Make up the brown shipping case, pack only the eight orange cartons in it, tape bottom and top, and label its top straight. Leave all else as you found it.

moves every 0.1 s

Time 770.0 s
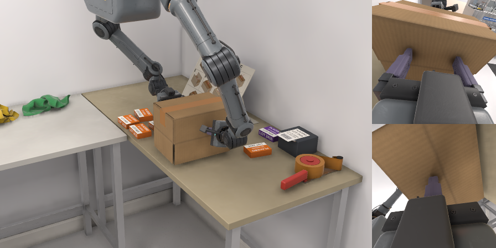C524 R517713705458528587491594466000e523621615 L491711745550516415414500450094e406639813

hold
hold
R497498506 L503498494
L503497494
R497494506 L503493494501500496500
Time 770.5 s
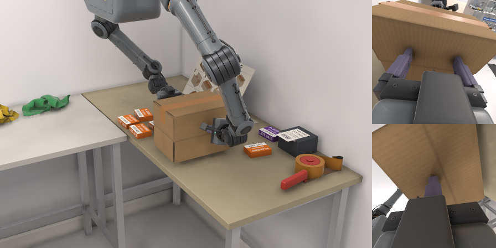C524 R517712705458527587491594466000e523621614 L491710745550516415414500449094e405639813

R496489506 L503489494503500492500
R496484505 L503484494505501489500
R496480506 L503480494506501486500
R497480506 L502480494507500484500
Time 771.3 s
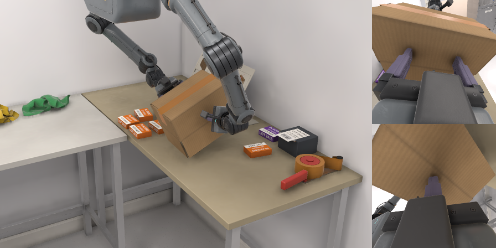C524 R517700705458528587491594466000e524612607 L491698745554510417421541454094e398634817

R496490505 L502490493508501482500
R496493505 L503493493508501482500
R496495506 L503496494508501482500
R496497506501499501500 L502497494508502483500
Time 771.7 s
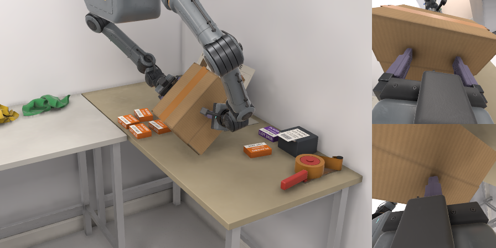C524 R517697705458528587491594466000e524610606 L491695745556506417437568463094e399634819

L502497493509502483500
L503499493509501482500
R496500505 L502501493509501483500
R497501505 L502501493509502483500
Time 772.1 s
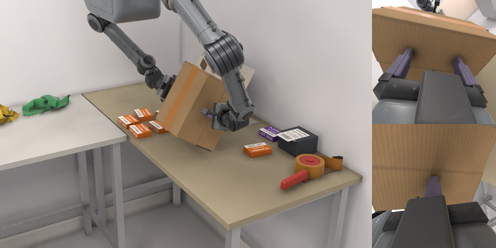C524 R517697705458527586491594466000e525610606 L491695744555502417457586474094e401633819

R497501505 L503502493509502483500
R496502505 L503502493509502483500
R495503505 L502503494510502483500
R496503506 L502503494510501483500
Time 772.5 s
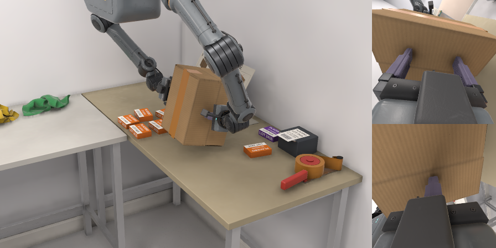C524 R517699705458527586491594466000e524611607 L491696744553500415478596486094e404634820

R496504506 L503504494510501484500
R496504505 L503504493510502484500
R496503505 L503504494511502483500
R497503505 L503504493511501483500
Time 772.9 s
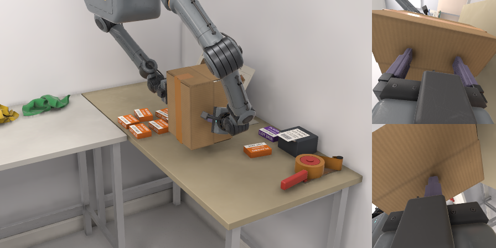C524 R517701704458527586491594466000e524613608 L491698744551499414506600503094e408634821

R496504505501499501500 L502504493510501484500
R496504506 L501504494510502484500
R497504506 L502504495511502484500
R497504506 L502505494511502484500
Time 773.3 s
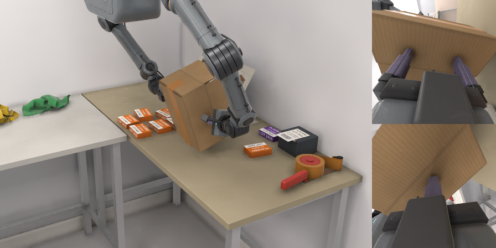C524 R517704704456527586491594466000e524615610 L491701744549500413530594518094e411633821

R496505505 L501506493511502485500
R496505505 L502506494511502485500
R496506506 L502507494512502484500
R497506506 L503508494512502484500
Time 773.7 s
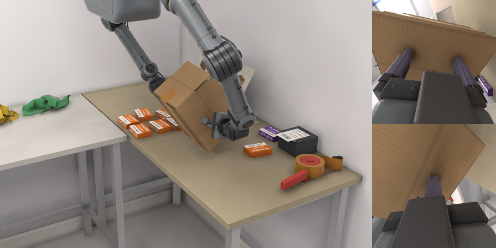C524 R517707704457527586491594466000e524617611 L491704743548503412552580531094e414633822

R497507506 L503508494512501485500
R496508506 L502509494512501485500
R495510506 L502510495512501484500
R496511506 L503511495512501484500
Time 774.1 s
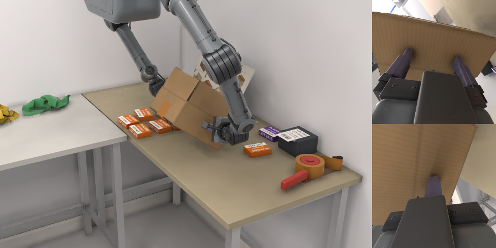C524 R517711704457527586491594466000e524620614 L490708743547507412569558542094e417633822

R496511506 L503512495512501485500
R496513506 L503514495512501485500
R496516506 L503517495512500484500
R496519506 L503519494512500484500
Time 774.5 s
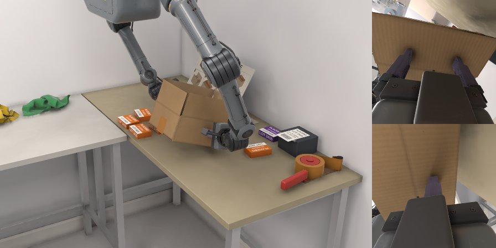C524 R517717704457527586491594466000e524624618 L490715743548511413581532549094e420635820

R495520505 L503520494511500485500
R496519506 L504518495510500487500
R496518506 L504518495509500488500
R496518506 L503518495507500491500
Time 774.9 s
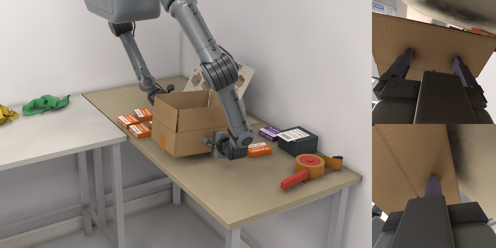C524 R517726704457527586491594466000e523630626 L490724744550514415585507551094e423638814

R496518505 L503518494505499494500
R496516506 L503516494
R496513506 L503513495
R496509506 L504508495
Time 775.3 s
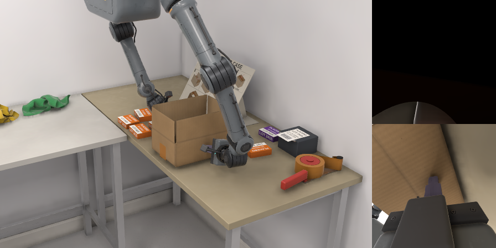C524 R517733704457527586491594466000e522635634 L490731743551516415586501552094e425642807

R497505506 L504504495
L504501494
L503500494
R496500505
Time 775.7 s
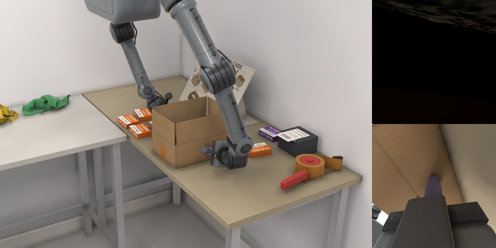C524 R517735704457527586491594466000e522635636 L490732743551516415586500552094e425643805

hold
R496500504 L503499495
R500500499 L499499501
R504496492 L495496508
R510481483 L490481518
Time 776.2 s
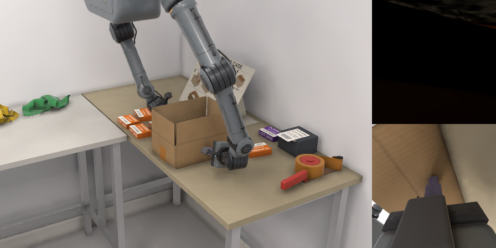C524 R518734703456526586491594467000e522635635 L489731745551515416585500552094e424642807

R513465477500499498540 L487465523500499501500
R510463481501494492540e515464460 L490465519498496508500
R505468486502489486540 L494475511495493517500
R502473490502485482540 L498482507492491523500
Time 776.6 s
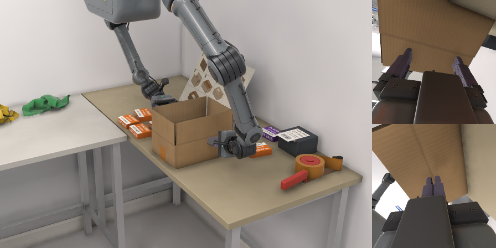C524 R522719695452531582505594468013e529621619 L485718752554520418581514557094e415631824

R500475492502482479540 L499485505492489526500
R500476493502481478540 L499487505492488527500
R500477492502482478540 L498487505492489527500
R499478494502482477537 L498487504492489527500
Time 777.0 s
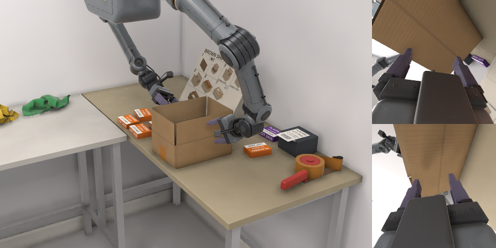C524 R522709691444546569544587477071e536606613 L484712755557533425557551565094e406624831

R499479497502481477500 L498487504492489526500
R497481500503481478500 L498487503492489526500
R496482504503482478500 L498487503492488527500
R494484508502482478500 L498488501492488527500
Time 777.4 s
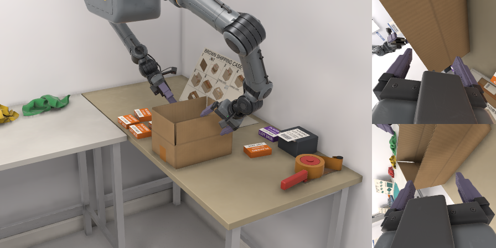C524 R521700691446563556575566498093e539595609 L483706756554547430518575564094e401618835

R493486512502482478500 L499489500492489527500
R492487515502482477500 L500489499492489527500
R491488518502482477500 L500489498492488526500
R490489519502482478500 L501489497493485524500
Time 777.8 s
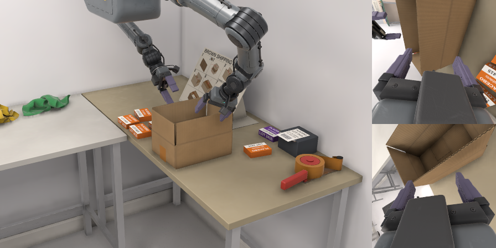C524 R517694697457579544590535524093e540592608 L483701756544558432475581553094e401615837

R491489519502482478500 L503489496495481522500e501497502
R491489519502482477500 L505490494496478521500
R492490518502483479500 L506492492496477520500
R495493511501490487500 L506493490496477520500
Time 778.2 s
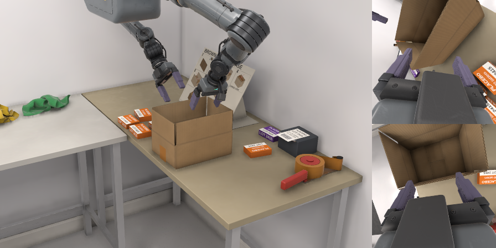C524 R513689706475589538587503550093e542595612 L485697753544568441436570532094e402615837

R499497503500497496500 L507492490496477520500
R500500500 L507492488496478519500
L507493489496478519500
L507494489496477520500
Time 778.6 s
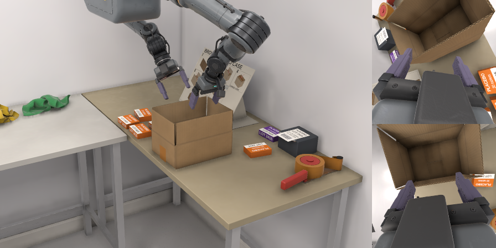C524 R513688707477590537585500552093e542595613 L487694749542576451414550505094e407620834

L507493488497477520500
L506493488497477520500
L506493488496477520500
L506493488496477521500e539510486
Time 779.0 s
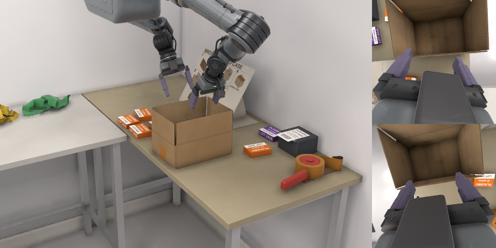C524 R513688707477590537585500552093e542595613 L490691744533585459407522471094e419626829

L505493489497479519500e539507486
L504495494498487512500
L500499498
L499501500500499501500
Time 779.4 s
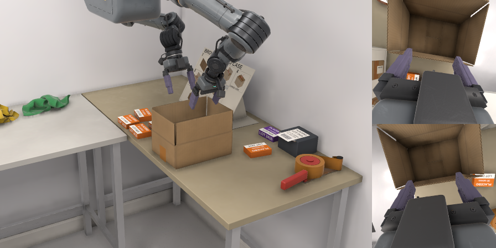C524 R513688707477590537585500552093e542595613 L492688740523590462415500448094e430628825

hold
hold
hold
R500507501 L502507498500501500500
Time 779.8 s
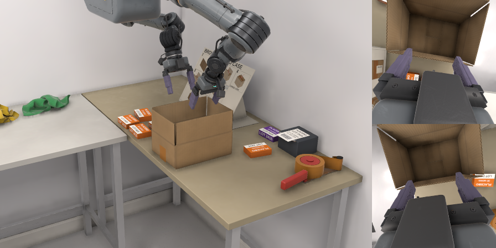C524 R513688707477590537585500552093e542595613 L492688740523590463415500448094e430628825

R499515503e502507507 L504515496
R496523507e503514511 L506522492
R495527511 L507527489
R493526510 L505526489
